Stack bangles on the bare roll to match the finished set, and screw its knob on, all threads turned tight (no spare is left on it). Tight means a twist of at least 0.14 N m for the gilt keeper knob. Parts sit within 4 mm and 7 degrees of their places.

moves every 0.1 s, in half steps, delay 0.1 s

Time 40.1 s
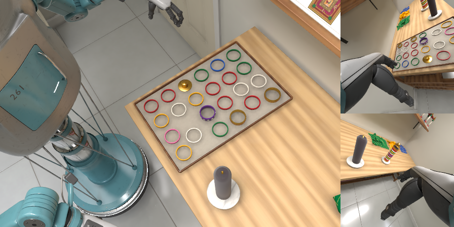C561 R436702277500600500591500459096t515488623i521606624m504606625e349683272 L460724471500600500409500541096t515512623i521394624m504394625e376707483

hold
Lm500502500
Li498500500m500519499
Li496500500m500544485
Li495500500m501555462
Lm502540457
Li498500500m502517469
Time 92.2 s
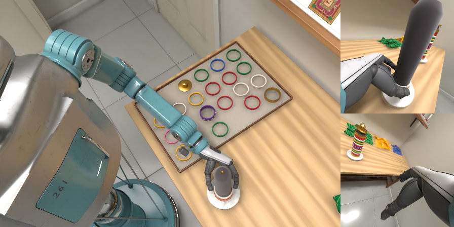C561 R477701198500600500597500476096t515488623i521606624m504606625e387680198 L503761322504560420400500495043t516493625i515414625m506456567e425712404

L499476508m500500505
L500456516
L502436522m500500502e495484534
L505416531e500476544
L508404537500498500500m500500501e505468553
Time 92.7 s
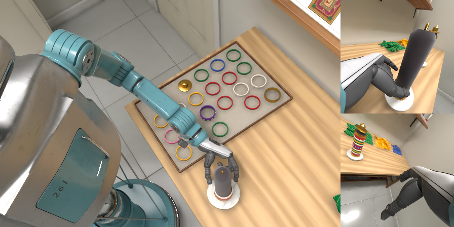C561 R477701198500600500597500476096t515488623i521606624m504606625e387680198 L503750326504560420400500495044t515494625i515413625m506456573e423710409

L514398544e512462557
L517398550e518456558
L521402556e522446562
L524406561500498500500e526436565
L527414569e524426567
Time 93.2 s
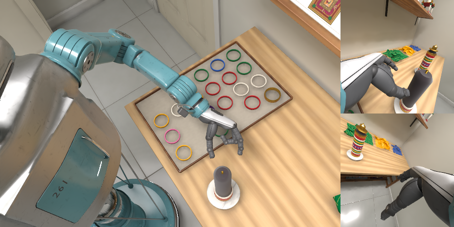C561 R477701198500600500597500476096t515488623i521606624m504606625e387680198 L508722340505560421400500493044t515494625i515413625m506456574e428696427

L528424579500496500500e515414568
L527442589498496500500e504406565
L524458599498494500500
L520480606500492500500
L511502610500492500500e469434533
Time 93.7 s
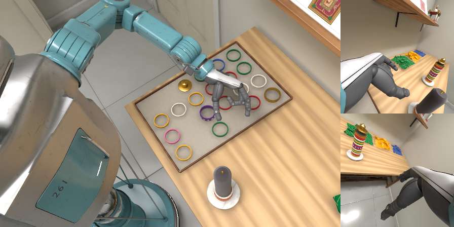C561 R477701198500600500597500476096t515488623i521606624m504606625e387680198 L514708362508560420401500490044t515494625i515413625m506456574e429677440

L505522609500490500500e450478515
L497534608500488500500e434524496
L488546603500488500500e431546483
L480556599500490498500
L477564594500490500500
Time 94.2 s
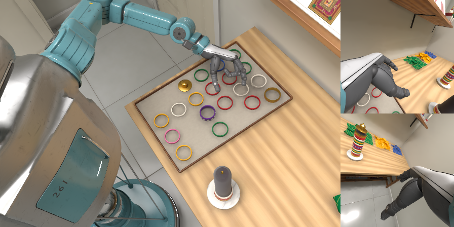C561 R477701198500600500597500476096t515488623i521606624m504606625e387680198 L514716390516560421402500480044t515494625i515413625m506456574e416674443

L473566590500488500500
L469568585502488500500
L466572583502486500500
L464574581502486500500
L462574579500486500500
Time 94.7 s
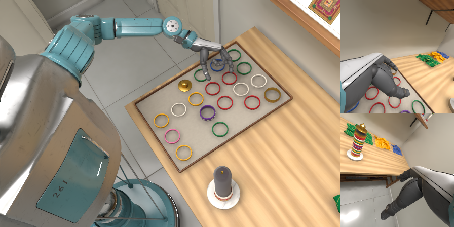C561 R477701198500600500597500476096t515488623i521606624m504606625e387680198 L506734413524560424405500469044t515494625i515413625m506456574e403687433

L460574576500486500500
L457576574502486500500
L457578574502484500500
L455578570502484500500
L458574560500484500500
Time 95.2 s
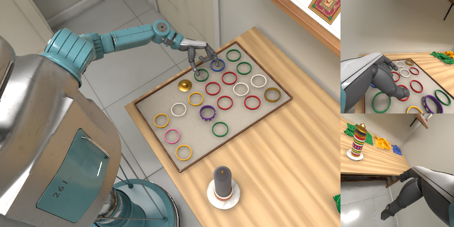C561 R477701198500600500597500476096t515488623i521606624m504606625e387680198 L495754433535560428410500457044t515494625i515413625m506456574e401698424

L463564551500486502500
L475550534502488502500
L484536521502492500500
L493520509
L498508504500498500500
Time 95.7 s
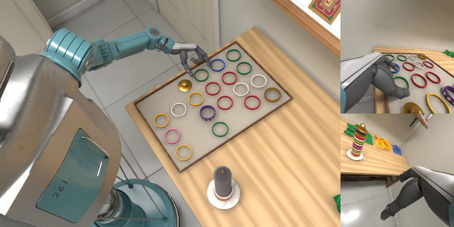C561 R477701198500600500597500476096t515488623i521606624m504606625e387680198 L488767443542560432415500448044t515494625i515413625m506456574e407703419

hold
hold
hold
L502502496
L503506492
L503516492
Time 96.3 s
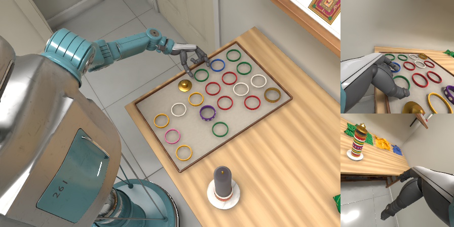C561 R477701198500600500597500476096t515488623i521606624m504606625e387680198 L488768442542560432415500448044t515494625i515413625m506456574e407703419

L500526496
L500530500
L500524502
L500514502
L500506500502500502500
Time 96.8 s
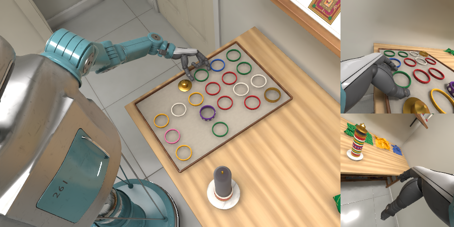C561 R477701198500600500597500476096t515488623i521606624m504606625e387680198 L489773442542559432415500448044t516494625i515413625m506456574e413705418

Lt499498500i500503500
Lt499495500i500506500m500500497
hold
Lt498495500i499506500m500500497
Lt498495500i499506500m500500497
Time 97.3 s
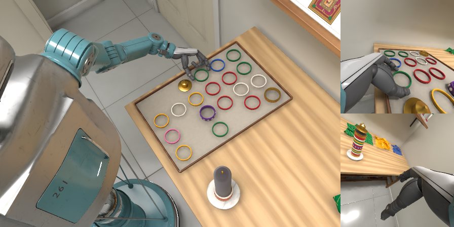C561 R477701198500600500597500476096t515488623i521606624m504606625e387680198 L489773442542560432415500448039t517491625i516417626m506456571e413705418

Lt498495500m500500497
L498506498t499495500i500505500m500500497
Lt499495499i500506499m500500497
Lm500500497
Lt498495499
Lt498494500i499507500
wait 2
L498492496
L499476490e461490506
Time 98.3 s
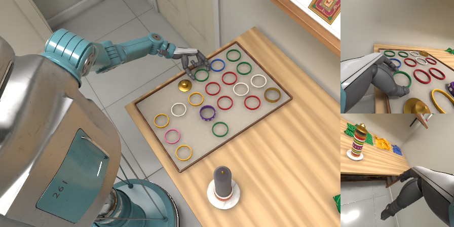C561 R477701198500600500597500476096t515488623i521606624m504606625e387680198 L489773442542560432415501447036t517489625i516420626m506456565e414705418

L502456478500504500500e445486507
L506442462500508500500
L510434441498512500500t501493499
L514428423498514500500
L514428415500514500500
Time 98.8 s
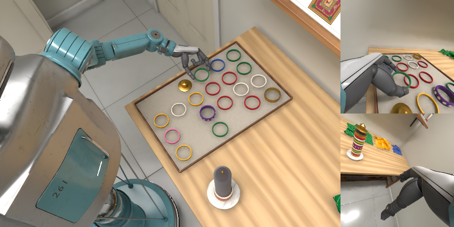C561 R477701198500600500597500476096t515488623i521606624m504606625e387680198 L490762434538561430412500452036t515489624i515420626m506456565e400701419

L513432409500516500500
L515436407498516498500e474466524
L515438405498514498500e485464529
L513440405498514500500
L514440403500514500500
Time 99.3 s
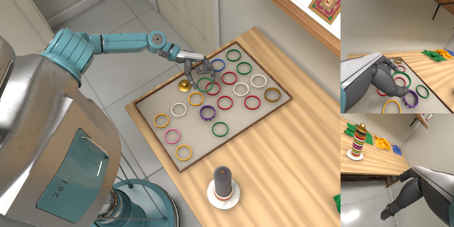C561 R477701198500600500597500476096t515488623i521606624m504606625e387680198 L494745410529561426407500463035t516489624i515420626m506456565e391692424

L514444403500514500500
L514446401498514500500
L512448401498512500500e529494515
L512448399498512500500e518536482
L512450399498510500500
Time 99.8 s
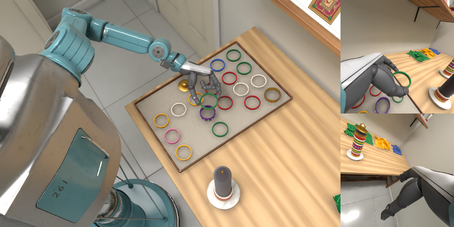C561 R477701198500600500597500476096t515488623i521606624m504606625e387680198 L496730384519561423403500476035t516489624i515420626m506456565e396683434

L512452399500508500500
L512454399500508500500
L512456397500508500500
L512460397500508500500
L512462395500506500500
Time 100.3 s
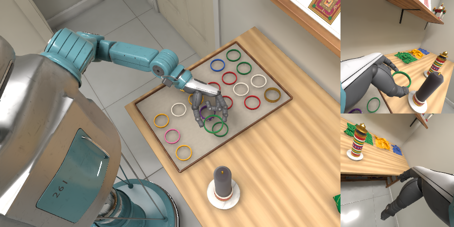C561 R477701198500600500597500476096t515488623i521606624m504606625e387680198 L500718357513560421401500483035t516489624i515420626m506456565e404699423

L511464393500504500500
L508468394500504500500
L507476404
L508486420500504500500
L505498444
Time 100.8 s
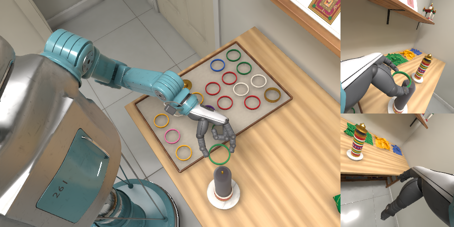C561 R477701198500600500597500476096t515488623i521606624m504606625e387680198 L502709330510561421401499487035t516489624i515420626m506456565e420712404

L504508464498504498500
L500508484
hold
hold
L500500500
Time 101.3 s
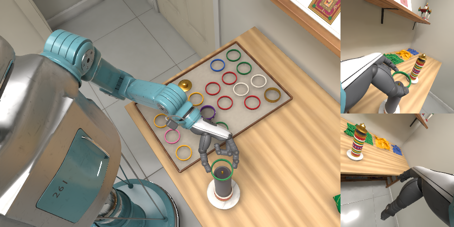C561 R477701198500600500597500476096t515488623i521606624m504606625e387680198 L503710321509560420401500489035t516489624i515420626m506456565e423715397

hold
L500506500
L502514502
L502526502
L502532500
L500538500
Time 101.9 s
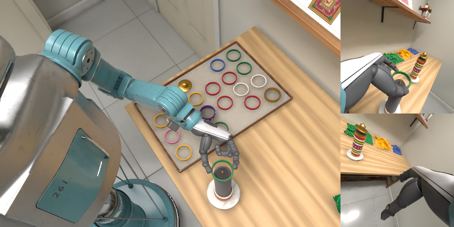C561 R477701198500600500597500476096t515488623i521606624m504606625e387680198 L503713322509560420401500489035t516489624i515420626m506456565e421715398

L500544500
L500552500
L500562500
L500576500
L500590500
